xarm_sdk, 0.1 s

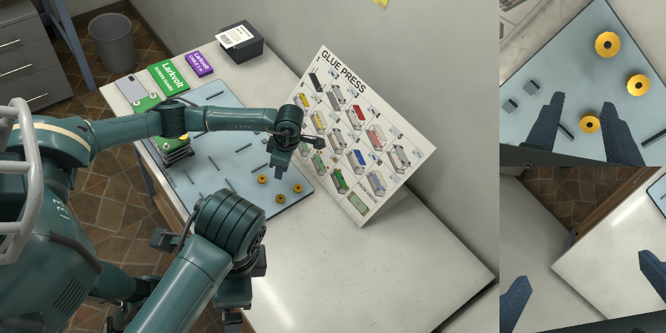R 404 -102 436, 0 0 -100, 0 100 0, 110. L 567 329 75, 0 0 -100, -40 -92 0, 38. Base. Camera 393 -297 1054, 7 54 -84, 100 -8 4
right.set_servo_cartesian([404.0, -102.4, 436.4, 179.9, 0.0, 179.9])
right.set_gripper_position(850)
left.set_servo_cartesian([567.0, 329.4, 74.7, -179.9, -0.2, -23.5])
left.set_gripper_position(291)
base.move(0.0, 0.0, 0.0)

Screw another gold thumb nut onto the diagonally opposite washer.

right.set_servo_cartesian([403.9, -102.3, 436.8, 180.0, 0.0, 179.9])
left.set_servo_cartesian([539.7, 329.9, 74.8, -179.9, -0.2, -2.3])
base.move(-0.1, 0.0, 0.0)
